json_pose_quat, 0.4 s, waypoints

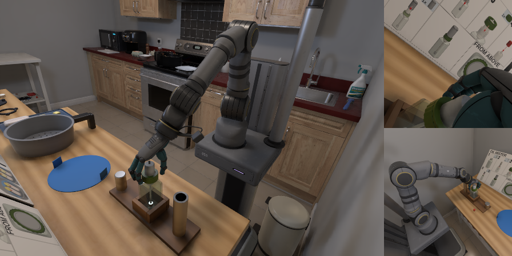R 498 -5 138, -1 0 -100, 96 -29 -1, 51, tips 13 8 105, 17 70 106, 3 71 106. Base. Camera 770 317 500, -72 -53 -46, -62 78 7
{"arm": {"position": [0.498, -0.005, 0.138], "rotation": [0.003, -0.804, -0.595, 0.007], "gripper": 0.051, "thumb": [0.013, 0.008, 0.105], "index": [0.017, 0.070, 0.106], "middle": [0.003, 0.071, 0.106]}, "base": [0.000, 0.000, 0.000]}

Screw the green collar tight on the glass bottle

{"arm": {"position": [0.498, -0.007, 0.139], "rotation": [0.001, -0.609, -0.793, 0.002], "thumb": [0.013, 0.007, 0.105], "middle": [0.003, 0.072, 0.106]}}
